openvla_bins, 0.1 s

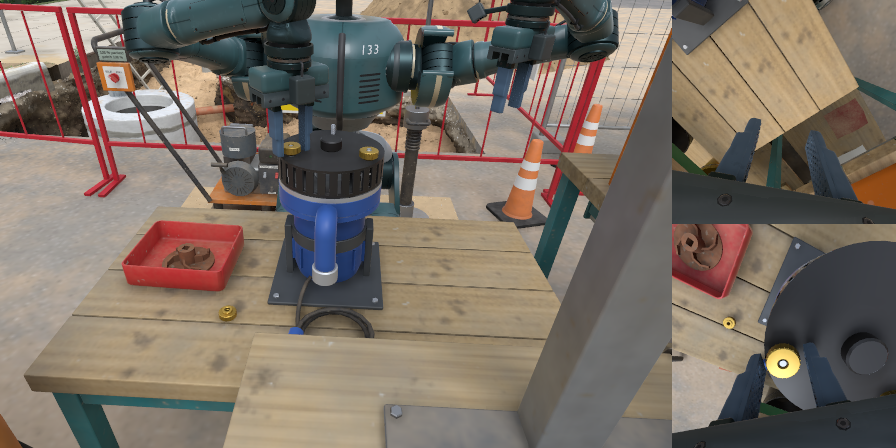R -71 -126 682, -3 84 54, 81 -29 51, 37. L 295 -210 738, -4 85 53, 77 -31 55, 44. Base. Camera 1260, 3 -85 -53

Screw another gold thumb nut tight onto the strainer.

128 128 128 128 164 151 0 128 128 128 128 128 128 102 128 128 128
